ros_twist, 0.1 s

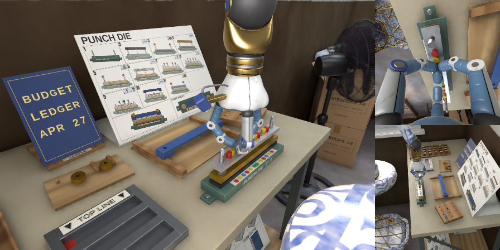R 383 -44 877, 0 0 -100, 78 -62 0, 5, tips 0 -10 132, 10 5 133, -9 5 132. Base. Camera 158 301 1126, 65 -61 -44, -69 -72 -2

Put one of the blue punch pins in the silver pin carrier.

twist: {linear: {x: 0.000, y: 0.000, z: 0.000}, angular: {x: 0.00, y: 0.00, z: 0.00}}
gripper: {position: 0.000}
thumb: {thumb_x: 0.000, thumb_y: 0.000, thumb_z: 0.000}
index: {index_x: 0.000, index_y: 0.000, index_z: 0.000}
middle: {middle_x: -0.015, middle_y: -0.004, middle_z: 0.009}
cmd_vel: {linear: {x: 0.000, y: 0.000}, angular: {z: 0.00}}
